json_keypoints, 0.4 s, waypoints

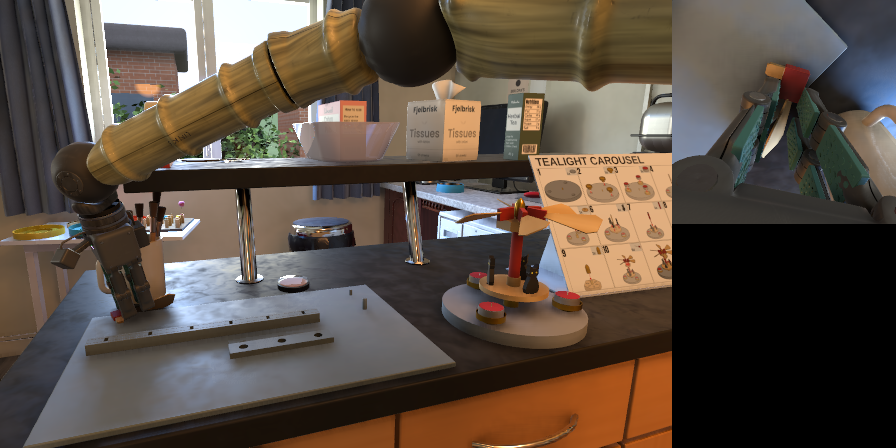R 1017 -16 37, 17 -24 -96, 98 -4 19, 19. Base. Camera 293 206 311, 70 -68 -21, -69 -72 0
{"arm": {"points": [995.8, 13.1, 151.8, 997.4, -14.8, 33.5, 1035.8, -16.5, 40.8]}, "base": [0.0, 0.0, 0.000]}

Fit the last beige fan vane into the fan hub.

{"arm": {"points": [952.8, -2.0, 181.5, 976.9, -19.8, 64.9, 996.1, -19.1, 70.4]}, "base": [0.0, 0.1, 0.000]}
